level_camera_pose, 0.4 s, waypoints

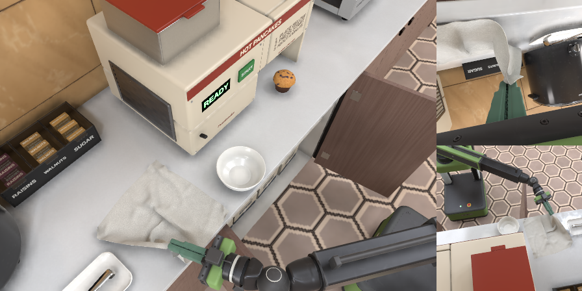R -102 860 263, -90 20 38, -39 0 -92, 2. Camera 953, 1 84 55, 100 -1 0
R474715316410520538461500408002

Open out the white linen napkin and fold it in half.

R489714333411518542458500409000
